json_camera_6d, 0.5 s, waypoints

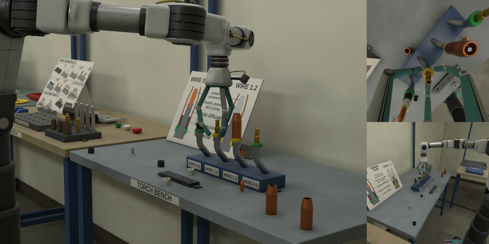R 105 33 1874, -2 99 14, -70 9 -71, 38, tips 0 -25 199, 22 13 199, -22 13 199. Base. Camera 482, 1 -99 -17
{"arm": {"position": [0.105, 0.033, 1.874], "rotation": [0.712, 0.108, -0.694, -0.702, 0.088, -0.707], "gripper": 0.038, "thumb": [0.000, -0.025, 0.199], "index": [0.022, 0.013, 0.199], "middle": [-0.022, 0.013, 0.199]}, "base": [0.000, 0.000, 0.000]}

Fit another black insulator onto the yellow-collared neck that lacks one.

{"arm": {"position": [0.103, -0.014, 1.868], "rotation": [0.712, 0.108, -0.694, -0.702, 0.088, -0.707], "gripper": 0.032, "thumb": [0.000, -0.021, 0.198], "index": [0.017, 0.010, 0.198], "middle": [-0.017, 0.010, 0.198]}, "base": [0.000, 0.000, 0.000]}
